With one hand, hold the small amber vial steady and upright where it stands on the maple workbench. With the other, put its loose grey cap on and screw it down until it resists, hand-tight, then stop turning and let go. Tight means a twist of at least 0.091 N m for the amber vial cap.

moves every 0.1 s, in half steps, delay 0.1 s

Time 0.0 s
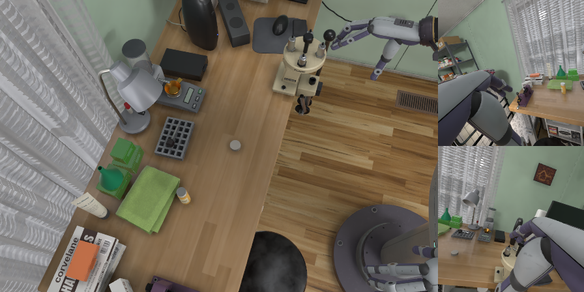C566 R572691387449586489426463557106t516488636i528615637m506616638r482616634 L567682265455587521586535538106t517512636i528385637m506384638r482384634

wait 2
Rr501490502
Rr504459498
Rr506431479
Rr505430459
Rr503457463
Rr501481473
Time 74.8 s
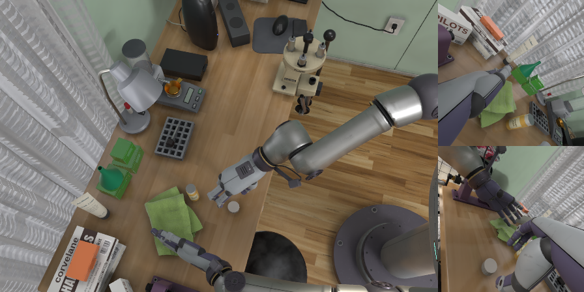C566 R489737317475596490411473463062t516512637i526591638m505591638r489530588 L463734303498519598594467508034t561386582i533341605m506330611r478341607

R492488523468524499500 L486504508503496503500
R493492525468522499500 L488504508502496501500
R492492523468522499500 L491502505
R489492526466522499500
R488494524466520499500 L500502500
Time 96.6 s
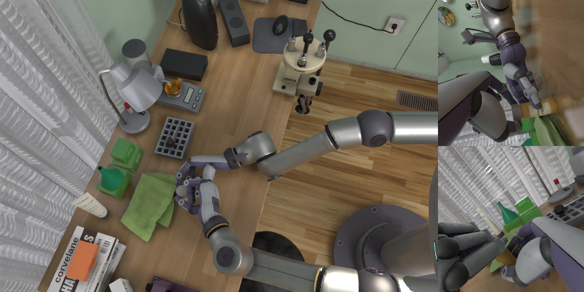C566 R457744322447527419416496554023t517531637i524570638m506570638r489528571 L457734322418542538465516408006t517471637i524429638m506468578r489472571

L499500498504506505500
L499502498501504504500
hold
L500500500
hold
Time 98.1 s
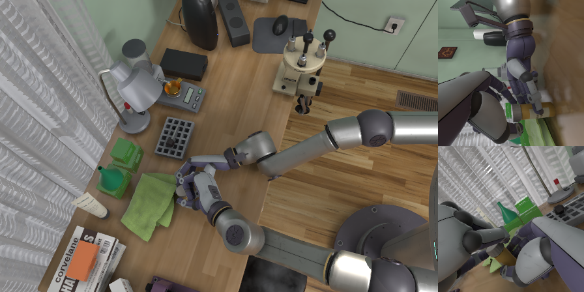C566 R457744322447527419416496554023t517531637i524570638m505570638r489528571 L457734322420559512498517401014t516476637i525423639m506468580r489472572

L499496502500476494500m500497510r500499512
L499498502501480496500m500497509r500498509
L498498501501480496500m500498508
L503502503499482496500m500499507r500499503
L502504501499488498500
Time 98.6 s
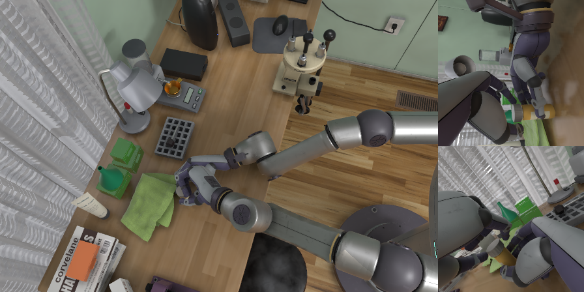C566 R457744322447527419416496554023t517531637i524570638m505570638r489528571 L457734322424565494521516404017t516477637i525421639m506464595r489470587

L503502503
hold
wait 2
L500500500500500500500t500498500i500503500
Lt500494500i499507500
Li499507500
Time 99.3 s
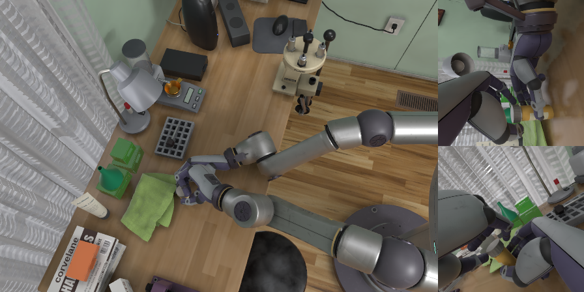C566 R457744322447527419416496554023t517531637i524570638m506570638r489528571 L457734323425566492524515404017t516476637i525422639m506464598r489470588

Lt500494500i499507500
Lt500499499i500503499
Lt500492498i499509497m500500499r500500499
Lt501485496i499516495m500502495r500501495
Lt502480495i499520493
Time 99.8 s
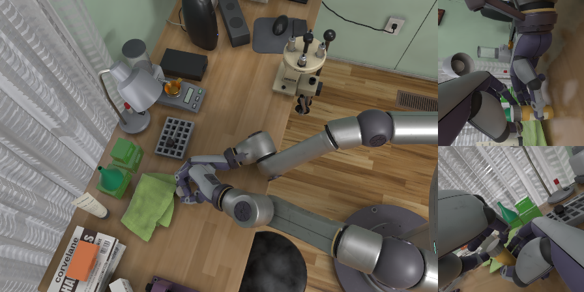C566 R457744322447527419416496554023t517531637i524570638m505570638r489528571 L457734323425566492524515404010t516473637i524428639m505464598r489470588

Lm500502495r500501495
L498498501m500502495r500501495
Lt503481495m500502495r500501495
Lm500502495r500501495
Lm500501495r500501495
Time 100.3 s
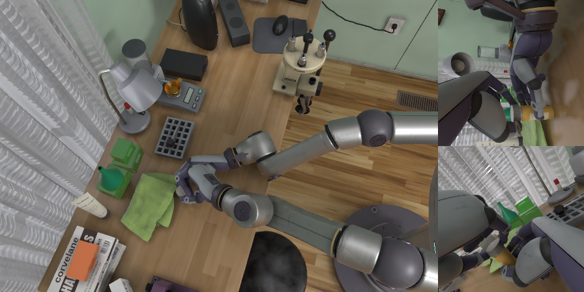C566 R457744322447527419416496554023t517531637i524570638m506570638r489528571 L457734323425566492524516404006t516471637i524430638m506467590r489471580

L500498500m500501495r500501495
L500496500m500501495r500500495
L499492502502504501500m500501495r500500495
L501494502502506499500
L499498498503512495500
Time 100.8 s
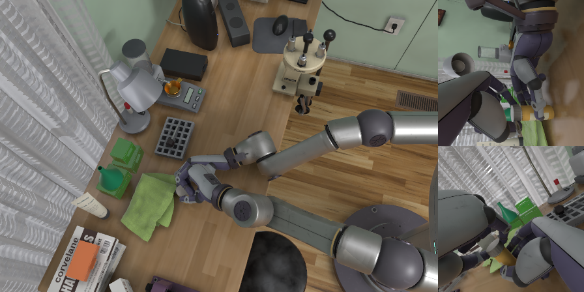C566 R457743322447527419416496554022t517531637i524570638m506570638r489528571 L457734323425566493523516404006t516471637i524430638m505469582r489472572

L498498499504520493500m500499498
R499506496500500500500 L497500497502528491500
R501506498 L499500498500528492500
Rt498518494i499489496 L502510487497520490500
L504504491
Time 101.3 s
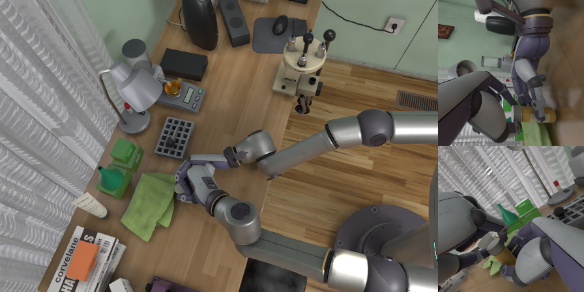C566 R457743322447526420416496554022t518531637i524571638m505570638r489528571 L456733323427568506508518402006t515472637i524431638m506468579r489472571

hold
L500498500500502500500
hold
hold
L498492507504506507500t504482495i499516494m500500499
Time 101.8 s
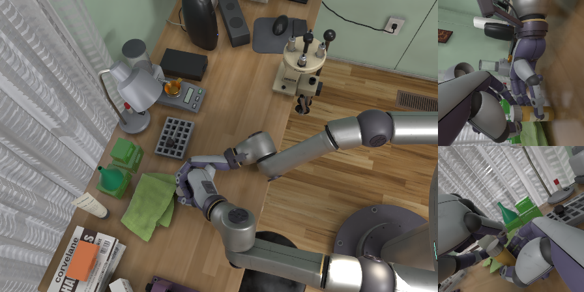C566 R457744321447526419416496554022t517530637i524570637m505569637r489528571 L457734322429570509504517402006t516472637i524431638m506468579r489472571

L501496502501508510500t503483496i499514495
L505502496499506513500t503485497i499513496
L507502494500506515500t503486497i499512497
L507508494501514518500t503487497i499511497
L505506494501524527500t502489498i499511497
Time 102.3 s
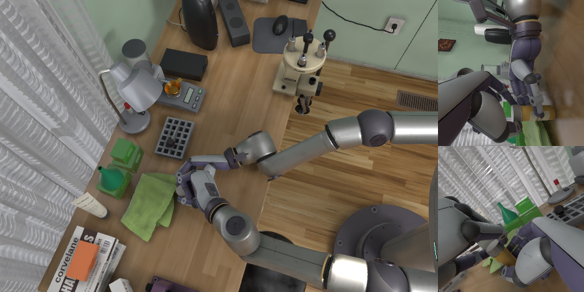C566 R457744322447526419416496554022t517530636i524570637m506569637r489528571 L457734322424563514497518402006t516472637i524430638m505468578r489472571

L502506493505530532500
Rt499520495i500491498 L500506492509534537500
L500506492511534537500
L498504494511532532500
L499504496510526522500
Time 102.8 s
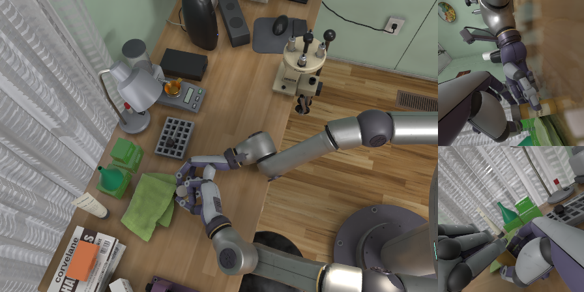C566 R457744321447526419416496554023t517530637i524570638m505569637r489528571 L458734322416537539465519408006t517472637i524429639m505468578r489472571

L501504496505514511500
hold
L500500500
hold
Lt500494499i499506498
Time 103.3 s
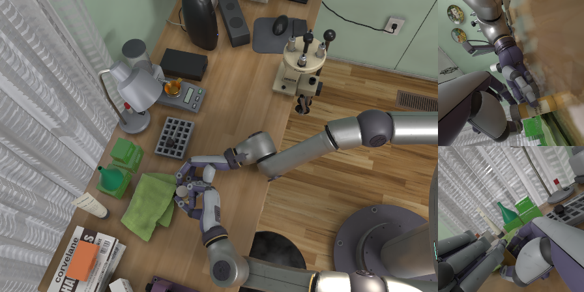C566 R457744321447526419416496554023t517530637i524570638m505569637r489528571 L458735322418527550453518414006t517472637i524429639m506468578r489472571

L500500500500498500500t500499500i500501500
L501500502500496500500t500501500i500499500
L501498502499494498500t500502500i500499500
L499498502499488496500t500502500i500498500
L499498504496476495500t500503500i500498500
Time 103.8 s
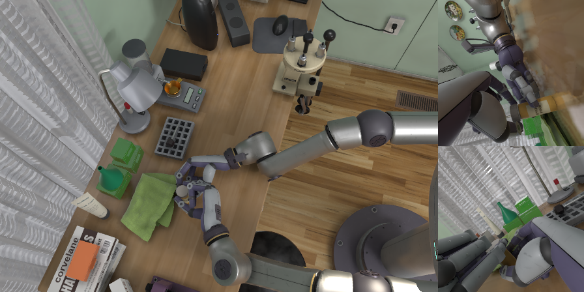C566 R457744321447526419416496554023t517530637i524570638m506569637r489528571 L458734322416528547456519412009t517474637i524427639m505468578r489472571

L504500507496466493500t500505500i501492500m500499507r500500506
L506502507496460495500t500503499i501494499m500498512r500499510
L504504507497456497500m500497515r500499512
L504504507498456499500i500500499m500497512r500498510
L504502507498458499500m500497508r500498508
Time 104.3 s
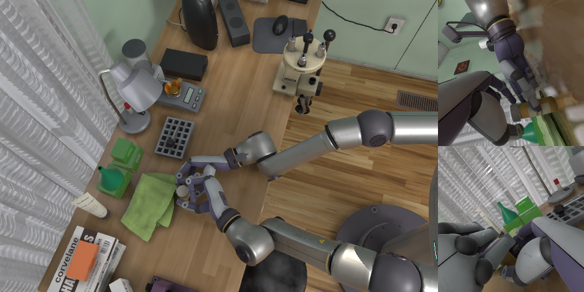C566 R457744321447526419416496554023t517530637i524570638m505569637r489528571 L457734322406531517488519403018t517477636i525420638m505466591r489471581

L503502510498460499500m500498505
L501502512499462498500r500499503
L501502510499462498500
L501498510500464500500
L500500508500474500500
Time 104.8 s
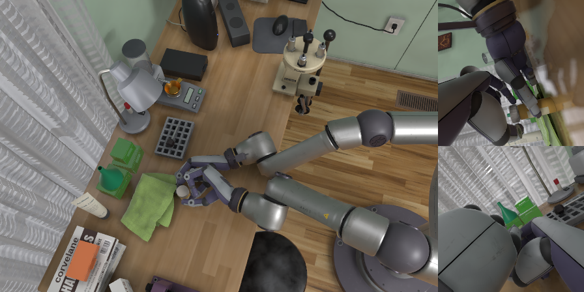C566 R457744321447526419416496554023t517530637i524570638m506569637r489528571 L458734322407531483523519405018t517477636i525421638m506464598r489469588

L499500504499482498500
hold
L501500502500496500500
hold
L500502500500500500500
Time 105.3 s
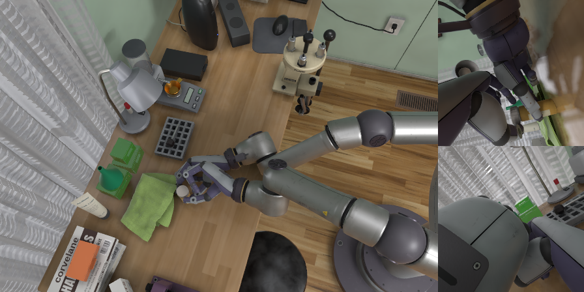C566 R457744321447526419416496554023t517530637i524570638m505569637r489528571 L458734323409532472534518408018t517477636i525421638m506464598r489469588

L499500498
hold
hold
Lt500500501
L500500500500502500500t500497500i500504500
L500500500500504500500t500496500
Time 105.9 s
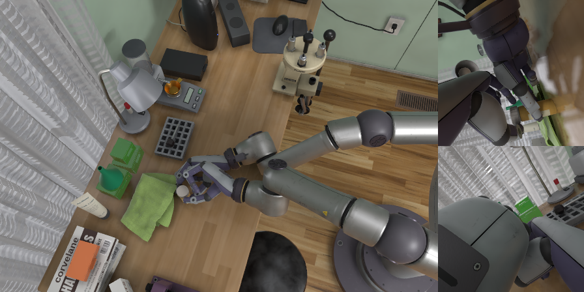C566 R457744321447526419416496554023t517530637i524570638m505569637r489528571 L458734323409532473534518408018t517477636i525421638m506464598r489469588

L499500498500508500500t500495500
L500500494500516500500t500501500i500504500
L500502492500524500500
L500500492500530500500i500504500
L500500494500534500500i500504500
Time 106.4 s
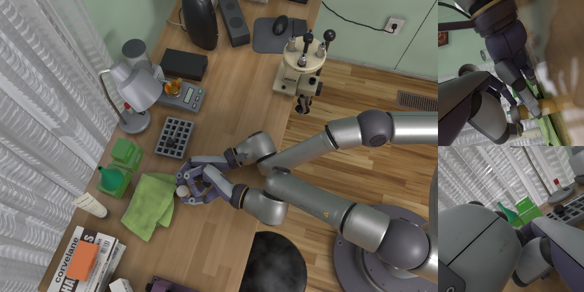C566 R457744321447526419416496554023t517530637i524570638m506569637r489528571 L458734322407532484523518404014t517476637i524427638m505464598r489469588

L498500492501536502500i500499500
L498500494501538502500t500495500i500503499m500500499r500500499
L498500494502542501500t500489498i499509497m500502495r500501495
L498500494502538499500t501484497i499515495
L499502496500528500500m500502495r500501495
